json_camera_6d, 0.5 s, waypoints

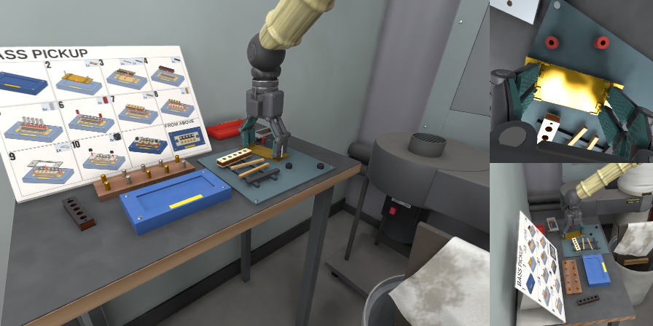R 49 -44 666, 0 90 45, 77 28 -58, 91. Camera 274, 1 -90 -44
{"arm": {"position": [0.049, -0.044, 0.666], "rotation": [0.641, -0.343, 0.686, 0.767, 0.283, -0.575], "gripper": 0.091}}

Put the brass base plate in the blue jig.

{"arm": {"position": [0.004, -0.053, 0.599], "rotation": [0.347, -0.418, 0.840, 0.938, 0.156, -0.310], "gripper": 0.083}}
